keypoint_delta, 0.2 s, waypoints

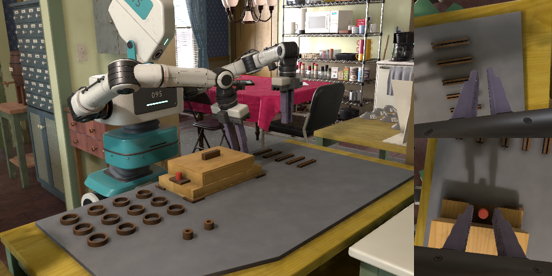R 97 407 1338, 22 95 20, 67 0 -74, 35. L 291 357 1538, 0 100 0, 74 0 67, 16. Base. Camera 494, -1 26 96, 100 3 0

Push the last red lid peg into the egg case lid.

R474424503479500525524499472 L500500500 B500500500
